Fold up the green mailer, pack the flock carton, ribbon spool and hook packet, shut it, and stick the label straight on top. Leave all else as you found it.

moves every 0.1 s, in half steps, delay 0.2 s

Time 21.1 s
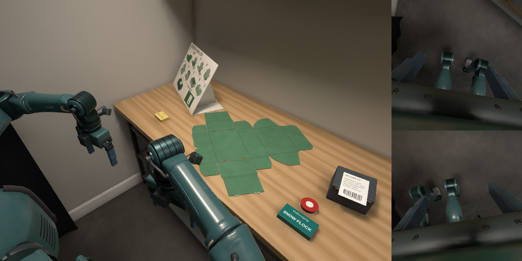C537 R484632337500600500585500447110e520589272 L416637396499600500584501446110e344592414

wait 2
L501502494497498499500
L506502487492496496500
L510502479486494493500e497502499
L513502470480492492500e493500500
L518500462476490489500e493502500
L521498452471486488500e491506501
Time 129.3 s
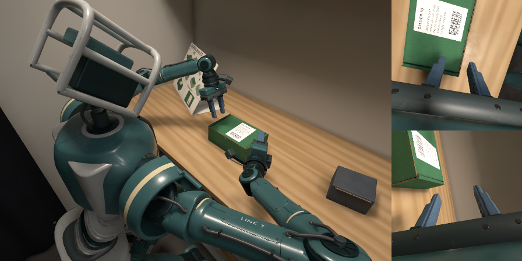C537 R557628405532508595508400505064e547599281 L527634451522594474424500434035e446606481

R530480471511500488500 L557526460
R525484477508500491500 L554528463500498500492
R514492485505500494500 L542536473
L526542484
L511542494
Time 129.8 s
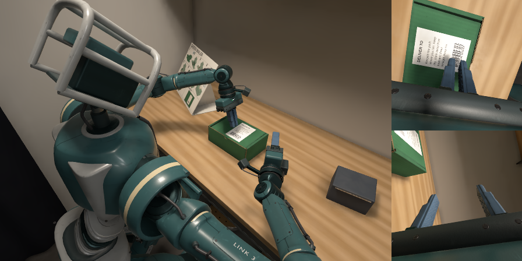C537 R565623397532495595497400496069e541604273 L541641441522594474425499434007e458607474

L503536497501500499510
L500522500
hold
hold
R501500501 L500508503499500501512
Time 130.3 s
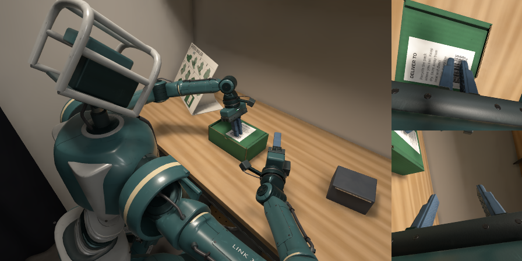C537 R565622397532494595495400495069e541605273 L544650439523594475425500434016e460612471

hold
hold
hold
L499508501500500500509
hold
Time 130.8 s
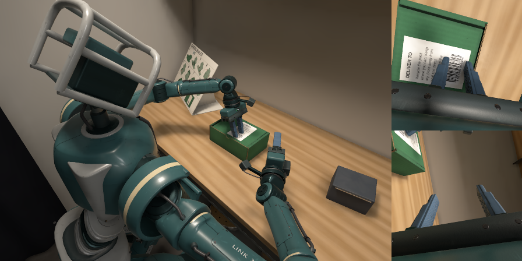C537 R565622397532494595495400495069e541605273 L544649439523594474425500434028e460612471

L500508503
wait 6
R501500501
hold
hold
L499476504
L490446507500500503512e497462506
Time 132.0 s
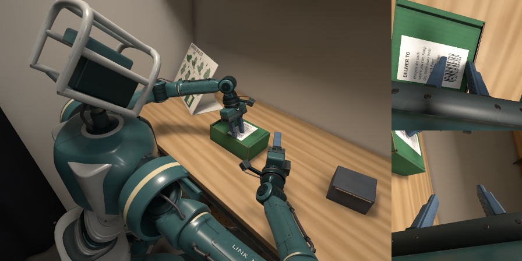C537 R565622397532494595495400495069e541605273 L544649439523594474425500434037e460612472

L458428521e468460528
L421436544500500500524
L401448558
L394456560500500500535
L393460559
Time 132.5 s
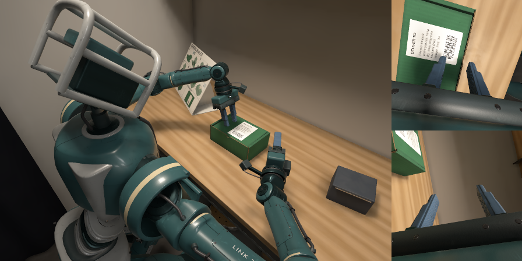C537 R565622397532494595495400495069e541605273 L533636445523594474425500434043e453606477

L394460557499500501523
L411466548e417488527
L432474538
L461486521
hold
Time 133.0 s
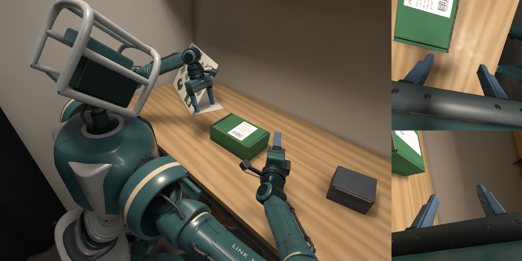C537 R565622397532494595495400495069e541605273 L508626459523594474425500434080e429604488

hold
hold
R500500500
hold
hold
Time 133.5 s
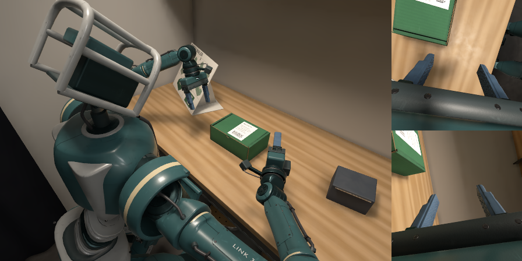C537 R566622397532494595495400495069e541604273 L505625461522594474425499434080e424604489

hold
hold
hold
hold
hold
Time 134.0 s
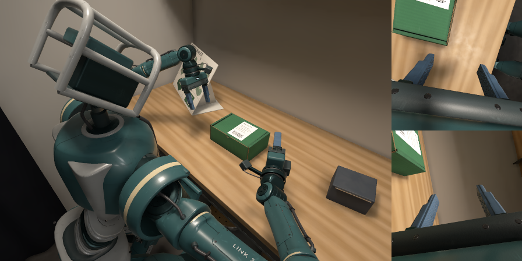C537 R566622397532494595495400495069e541604273 L505625461522594474425499434080e424604489

done
